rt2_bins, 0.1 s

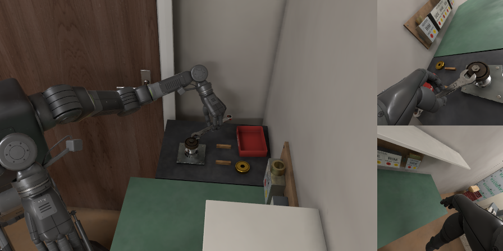R 427 82 378, 0 0 -100, 100 0 0, 96, tips 15 -12 123, 21 106 124, 4 106 125, -13 107 122, -28 104 102. L 76 757 89, 4 0 -100, -100 -7 -4, 13, tips 15 -32 124, 24 -61 125, 6 -61 125, -10 -43 56, -22 -42 51. Base. Camera 884 71 1059, -60 42 -68, 57 82 0

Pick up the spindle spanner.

0 128 128 128 128 128 128 0 128 128 128 128 128 128 128 128 128 128 128 128 128 128 128 129 126 128 128 128 128 255 128 128 128 128 128 128 128 128 128 128 128 128 128 128 128 128 128 128
